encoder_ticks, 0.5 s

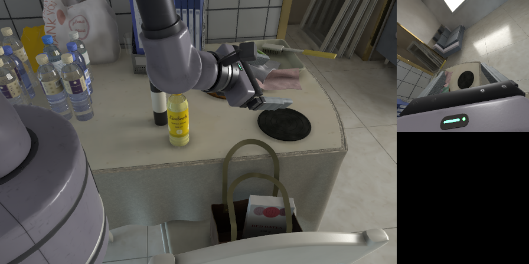R joints 39 34 136 -5 -66 -130, 502 -269 1109, 87 -28 -41, -46 -78 -42, 101. Torso joints 255. Camera -29 -483 1450, 59 46 -66, 61 -79 0
2487,2434,3592,1992,1301,568,101,255

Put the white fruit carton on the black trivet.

2522,2488,3474,1682,1535,802,93,255
